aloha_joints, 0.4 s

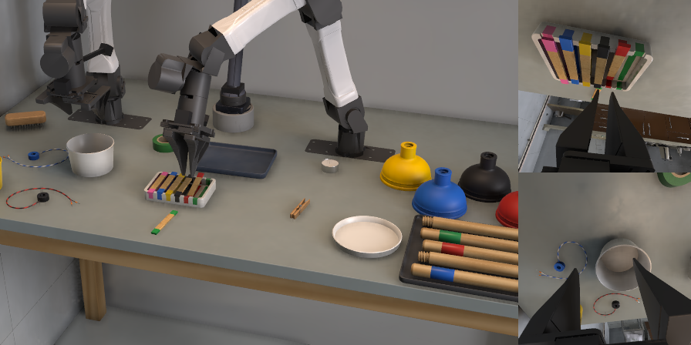R joints 11 -1 108 76 90 12, 266 -250 115, -5 -1 -100, 1 100 -1, 75. L joints 48 17 101 39 113 43, 361 22 59, 53 -1 -85, 2 100 -1, 16. Camera 1811 597 890, -85 -25 -47, -28 96 0
[0.838, 0.301, 1.758, 0.681, 1.964, 0.743, 0.21, 0.198, -0.017, 1.877, 1.331, 1.572, 0.208, 1.00]

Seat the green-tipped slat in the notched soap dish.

[0.728, 0.471, 1.544, 0.685, 1.889, 0.584, 0.21, 0.198, -0.017, 1.877, 1.331, 1.572, 0.208, 1.00]
